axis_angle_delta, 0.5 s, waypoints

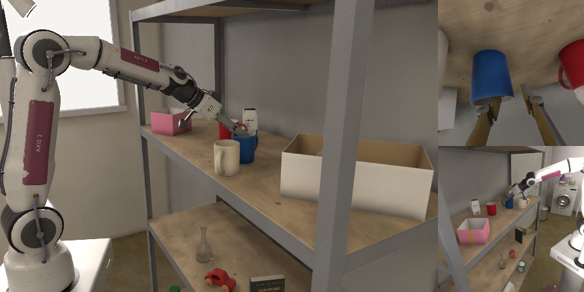R 561 291 1186, 74 21 -64, -27 96 0, 40. Camera 398 -757 1460, 9 95 -29, 100 -10 -1

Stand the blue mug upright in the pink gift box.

position: 0.0 0.0 0.0; rotation: -0.62 0.78 0.00 0.5; gripper: 0.0
